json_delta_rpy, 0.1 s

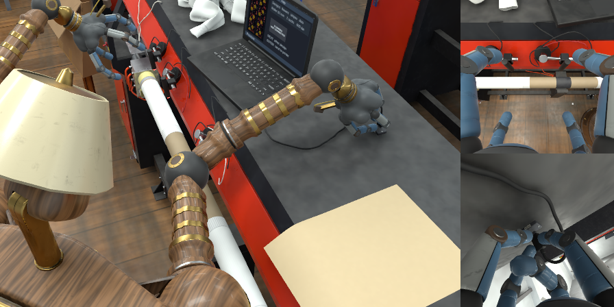R 889 -395 1407, 51 -49 -71, 61 -38 70, 0, tips 0 -25 178, 17 -1 180, 0 -26 113, -17 1 180. L 894 447 1410, 50 -50 -71, -15 -85 50, 160, tips 0 90 179, 89 0 179, 0 -90 179, -89 0 179. Camera -247 -424 2295, 66 28 -70, 40 -92 1

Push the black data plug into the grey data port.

{"right": {"position": {"x": 0.1, "y": 0.0, "z": -1.4}}}
